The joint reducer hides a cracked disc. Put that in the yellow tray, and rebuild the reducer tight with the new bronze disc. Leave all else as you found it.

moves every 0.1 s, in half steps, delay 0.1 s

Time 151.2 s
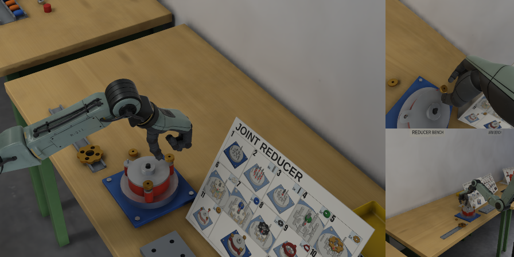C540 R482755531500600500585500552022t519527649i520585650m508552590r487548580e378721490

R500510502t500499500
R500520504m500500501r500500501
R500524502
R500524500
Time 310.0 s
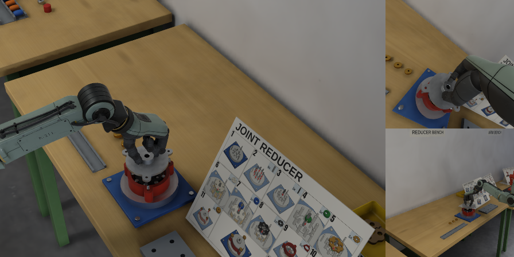C540 R468753524500600500585501552016t520532648i520581650m508554575r486552567e364706475

hold
hold
R500504500
R500508500
R500510498
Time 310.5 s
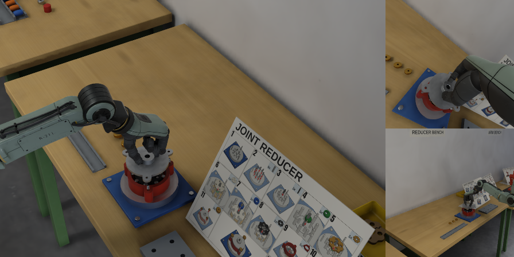C540 R468753524500600500585501552016t520532648i520581650m508554575r486552567e364706475

R500512498t501519495i503480494
R500512498
R500510498
R500508498
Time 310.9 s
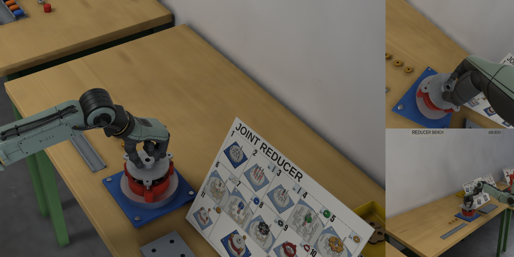C540 R468756524499600500585501552016t520532648i520581650m508554575r486552567e364706475

R500508500
R500510500
R500510500
R500508498500496500500
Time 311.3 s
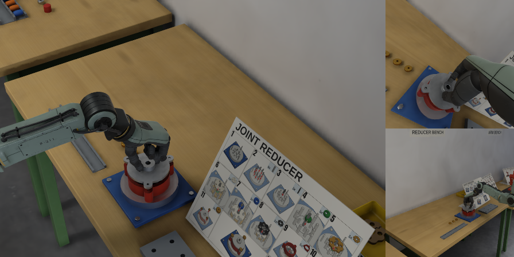C540 R468759523500600500585501552016t519532648i520581650m508554575r486552567e364706475

R500506498500494500500
R502502500500502500500
R501500502500510498500
R500500502500502498500
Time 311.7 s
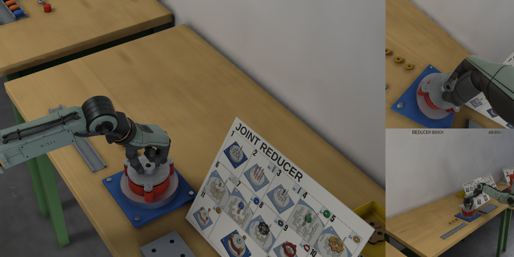C540 R468761523499600500585501553016t520532648i520581650m508554575r486552567e365706475

R498498501500492500500
R498500500500498500500
R499500498500508500500
R498500500
